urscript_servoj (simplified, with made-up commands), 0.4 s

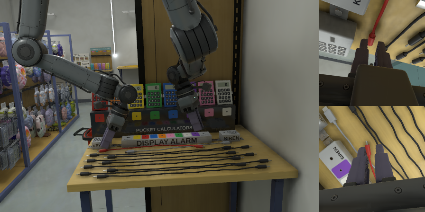R joints 20 12 -53 75 -43 -84 -26, 406 -98 891, 17 -30 -94, -88 -47 0, 16. L joints -18 7 -32 88 5 -96 4, 140 133 834, -42 19 -89, -41 -91 0, 16. Torso joints 669. Base. Camera -306 -734 1185, 62 75 -22, 76 -65 -4
right: servoj([0.3475, 0.2144, -0.9324, 1.3140, -0.7545, -1.4587, -0.4546])
right: rq_move(212)
left: servoj([-0.3223, 0.1252, -0.5626, 1.5279, 0.0892, -1.6688, 0.0756])
left: rq_move(212)
set_torso([0.669])
set_base([0.000, 0.000, 0.0000])

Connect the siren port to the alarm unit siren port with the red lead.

right: servoj([0.3469, 0.2149, -0.9341, 1.3137, -0.7534, -1.4572, -0.4540])
left: servoj([-0.2461, 0.0710, -0.5537, 1.3655, 0.0830, -1.7117, 0.0707])
